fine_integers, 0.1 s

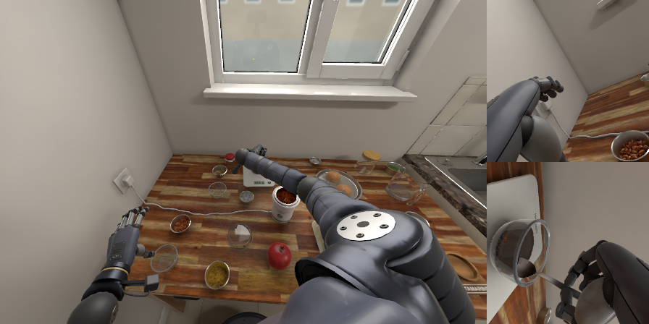R 583 -554 110, -35 -73 -58, 90 -43 0, 0, tips 18 35 107, 19 54 108, 7 44 66, -10 42 58, -21 41 53. L 496 44 174, 54 -37 -76, -73 24 -64, 96, tips 15 23 117, 21 -117 117, 4 -117 118, -13 -118 115, -27 -112 97. Base. Head -37 41. Camera 117 -51 682, 60 -45 -66, -60 -80 0
58322,-55409,11033,20599,12950,-10586,0,1836,3512,10655,1875,5368,10848,688,4398,6565,-1002,4207,5802,-2131,4078,5267,49601,4393,17375,-15214,22645,-9396,9600,1529,2309,11708,2114,-11680,11744,374,-11713,11847,-1280,-11792,11491,-2735,-11165,9696,0,0,0,-6403,7171

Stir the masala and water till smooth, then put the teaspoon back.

58957,-53404,11237,20540,12756,-10742,0,1877,3953,10421,1920,4961,10631,688,4399,6556,-1023,4292,5838,-2079,4084,5254,49666,4443,17325,-15223,22646,-9397,9600,1466,2325,11714,2067,-11748,11689,378,-11716,11841,-1275,-11796,11486,-2829,-11398,9541,-4,-2,0,-6397,7171
